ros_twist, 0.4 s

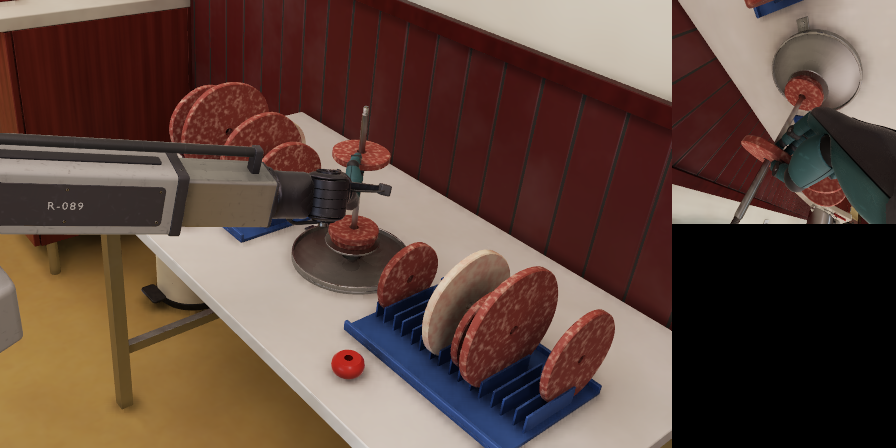R 743 -280 232, 91 31 28, 26 12 -96, 10, tips 16 34 121, 24 59 122, 6 59 122, -8 29 64, -17 31 56. Base. Camera -418 -869 886, 76 40 -52, 51 -86 7

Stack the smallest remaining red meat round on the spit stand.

twist: {linear: {x: 0.000, y: 0.000, z: -0.187}, angular: {x: -0.08, y: 0.23, z: 0.00}}
gripper: {position: 0.000}
thumb: {thumb_x: 0.000, thumb_y: 0.000, thumb_z: 0.000}
index: {index_x: 0.000, index_y: 0.000, index_z: 0.000}
middle: {middle_x: 0.000, middle_y: 0.000, middle_z: 0.000}
ring: {ring_x: 0.000, ring_y: 0.000, ring_z: 0.000}
little: {little_x: 0.000, little_y: 0.000, little_z: 0.000}
cmd_vel: {linear: {x: 0.000, y: 0.000}, angular: {z: 0.000}}
